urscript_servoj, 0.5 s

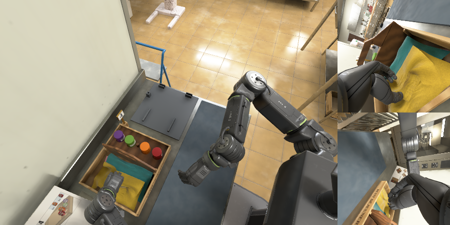R joints 103 22 -84 121 66 -58 7, 429 99 193, 58 6 -81, -4 100 4, 0, tips 12 37 103, 18 44 105, 3 41 105, -10 42 103, -23 43 92. L joints 86 40 -83 57 109 -63 -78, 675 258 62, 33 13 -93, -16 98 8, 32, tips 12 -17 104, 18 -62 105, 3 -62 105, -11 -62 102, -23 -64 92. Torso joints 667. Base. Camera 391 239 857, 29 -44 -85, -86 -51 -3
servoj([1.8047, 0.3890, -1.4719, 2.1071, 1.1525, -1.0078, 0.1166]) # right
rq_move(255) # right
set_thumb([0.012, 0.037, 0.103]) # right
set_index([0.018, 0.044, 0.105]) # right
set_middle([0.003, 0.041, 0.105]) # right
set_ring([-0.010, 0.042, 0.103]) # right
set_little([-0.023, 0.043, 0.092]) # right
servoj([1.4990, 0.7022, -1.4424, 0.9926, 1.9088, -1.0988, -1.3587]) # left
rq_move(154) # left
set_thumb([0.012, -0.017, 0.104]) # left
set_index([0.018, -0.062, 0.105]) # left
set_middle([0.003, -0.062, 0.105]) # left
set_ring([-0.011, -0.062, 0.102]) # left
set_little([-0.023, -0.064, 0.092]) # left
set_torso([0.667])
set_base([0.000, 0.000, 0.0000])

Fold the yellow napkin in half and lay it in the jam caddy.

set_thumb([0.013, 0.040, 0.103]) # right
set_index([0.018, 0.042, 0.105]) # right
set_middle([0.003, 0.040, 0.104]) # right
servoj([1.5130, 0.6961, -1.4420, 1.0037, 1.8999, -1.1049, -1.3339]) # left
rq_move(153) # left
set_thumb([0.013, -0.017, 0.104]) # left
set_index([0.018, -0.061, 0.105]) # left
set_middle([0.004, -0.062, 0.105]) # left
set_little([-0.023, -0.063, 0.092]) # left
set_base([0.000, 0.000, -0.0001])
